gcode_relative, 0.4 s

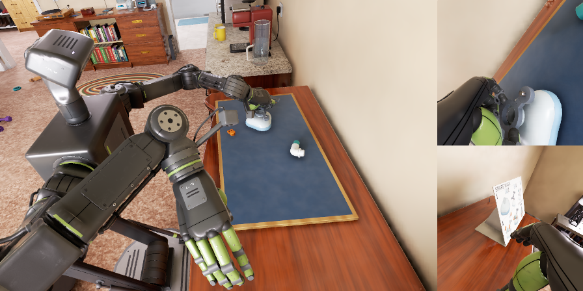R 424 -390 1217, 35 -14 -93, 15 -97 20, 96, tips 15 -12 123, 21 106 124, 4 106 125, -13 107 122, -28 104 102. L 577 265 1028, 0 44 -90, -97 -22 -11, 27, tips 16 -18 107, 16 -76 108, 6 -45 63, -10 -43 56, -22 -41 51. Base. Camera 422 -602 1619, -2 75 -66, 100 -4 -9

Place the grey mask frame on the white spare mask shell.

T1 G91 G1 X0.0 Y0.4 Z0.1
T2 G91 G1 X-0.6 Y-0.1 Z-3.7 A-6.7 B3.1 C-0.1 S12.0
